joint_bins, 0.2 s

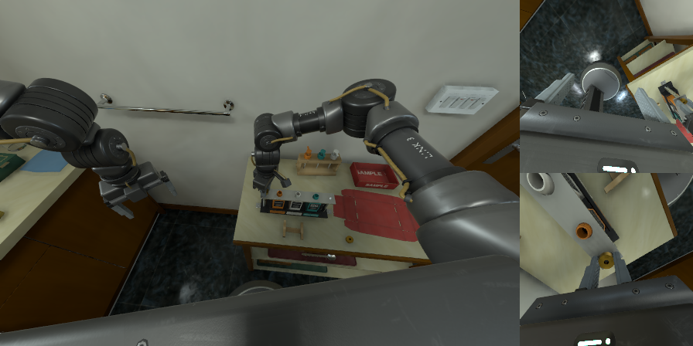R joints 89 10 -110 95 -70 -2 122, 491 -81 952, 0 0 -100, -80 60 0, 25. L joints 118 39 -117 134 -69 9 -150, 401 260 1103, 0 0 -100, 47 -88 0, 110. Torso joints 849. Camera 124 -10 1538, 61 -8 -79, -13 -99 0

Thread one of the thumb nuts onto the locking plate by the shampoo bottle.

123 129 134 127 123 124 201 29 126 128 127 128 128 126 128 255 131
